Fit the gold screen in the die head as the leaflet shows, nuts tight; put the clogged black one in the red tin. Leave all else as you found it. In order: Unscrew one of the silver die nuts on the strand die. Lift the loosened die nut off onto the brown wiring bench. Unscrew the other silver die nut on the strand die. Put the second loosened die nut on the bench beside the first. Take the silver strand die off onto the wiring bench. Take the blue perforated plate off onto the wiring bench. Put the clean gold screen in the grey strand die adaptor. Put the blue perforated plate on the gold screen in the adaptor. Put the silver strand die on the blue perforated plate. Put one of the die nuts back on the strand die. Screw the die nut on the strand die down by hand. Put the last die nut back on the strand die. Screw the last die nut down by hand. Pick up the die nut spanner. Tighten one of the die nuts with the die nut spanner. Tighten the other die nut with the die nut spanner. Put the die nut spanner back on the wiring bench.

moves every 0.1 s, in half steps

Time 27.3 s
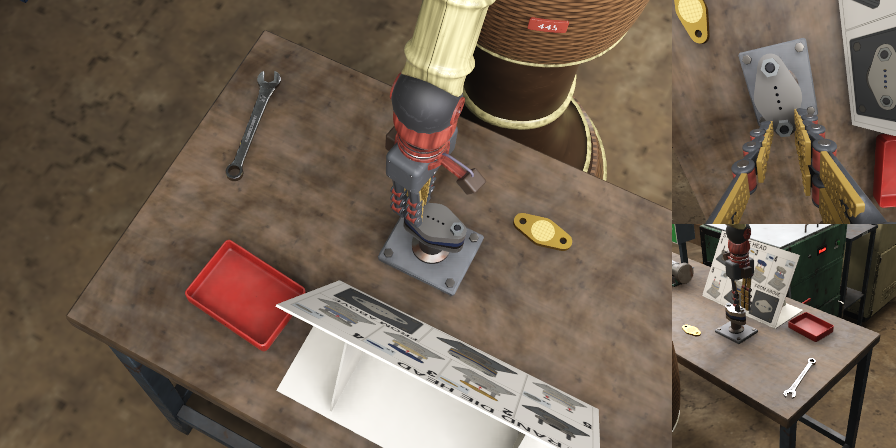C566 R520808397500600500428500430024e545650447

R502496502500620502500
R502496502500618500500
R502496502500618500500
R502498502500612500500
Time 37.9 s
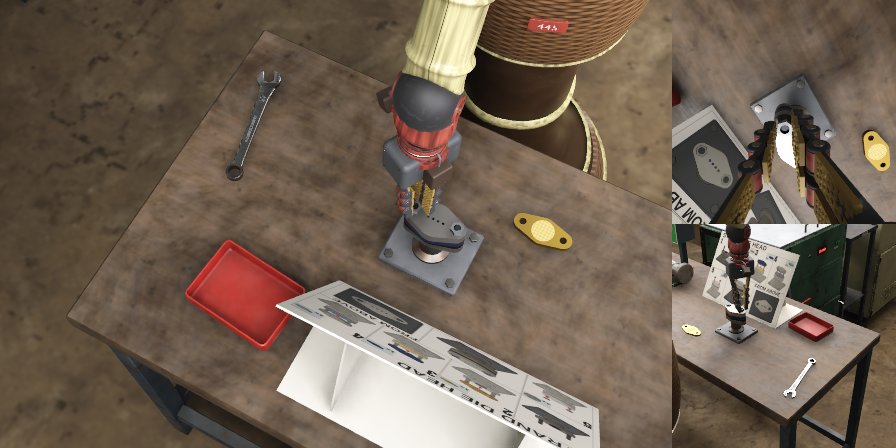C566 R519807397500600500579500562016e545649448

R504496502500380500500
R504496502500382500500
R504496502500382500500
R504496502500382500500
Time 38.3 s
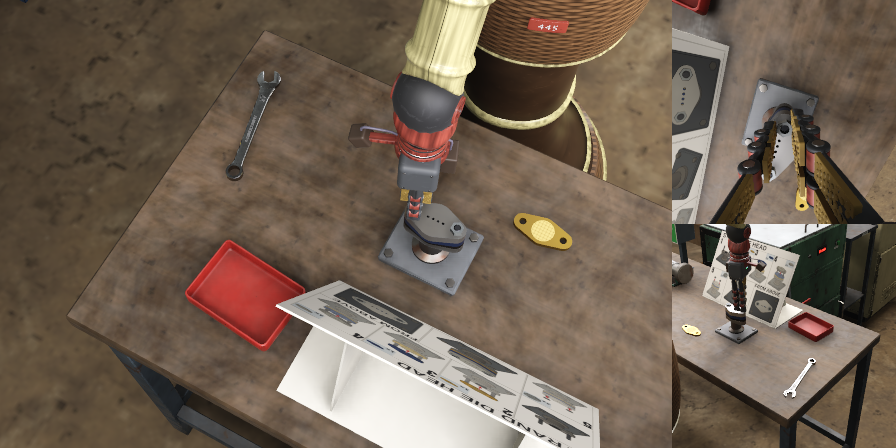C566 R519807397500600500507500600016e545649447

R504496504500380500500
R504496504500380500500
R502496504500388498500
R502496504500428498500
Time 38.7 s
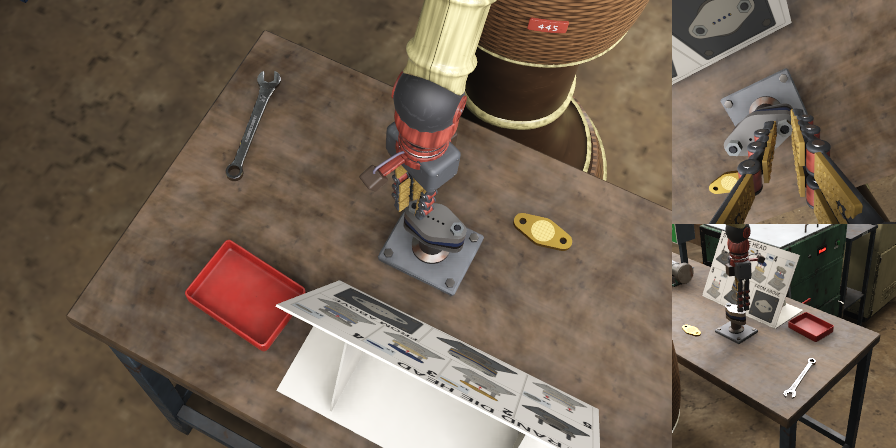C566 R520807397500600500432500573016e546649448

R502496504500470500500
hold
hold
R502496504500504500510
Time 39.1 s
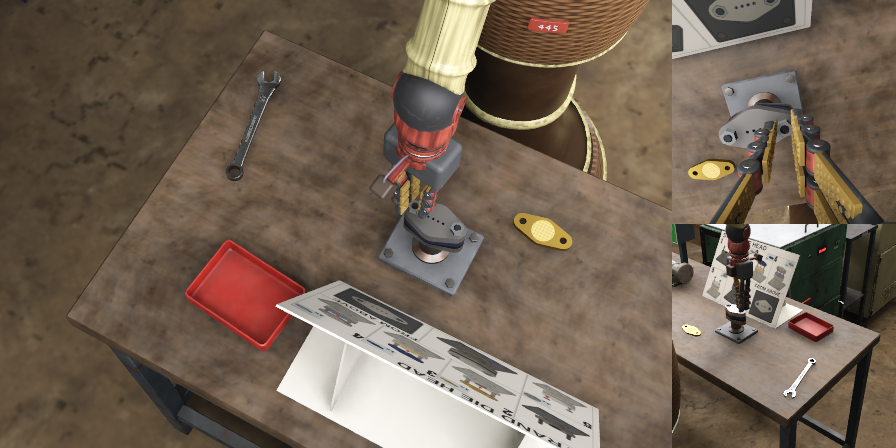C566 R520807397500600500422500563016e546649448

R502496504500512500508
R502496504500550500500
R502496504500592500500
R502496504500616500500
